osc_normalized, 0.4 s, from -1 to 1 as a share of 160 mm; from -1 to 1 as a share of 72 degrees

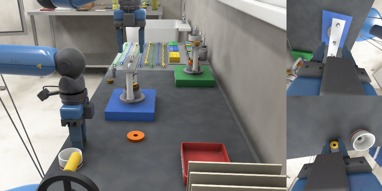R 488 -247 875, 0 0 -100, -1 -100 0, 27. L 610 3 1074, 1 0 -100, -100 1 -1, 57. Base. Camera 705 -886 1288, -6 92 -39, 100 6 -1

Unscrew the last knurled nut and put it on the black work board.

[-0.001, 0.002, -0.003, 0.000, 0.002, -0.002, 0.63, 0.001, 0.000, -0.039, 0.000, 0.000, 0.000, -0.21, 0.000, 0.000, 0.000]
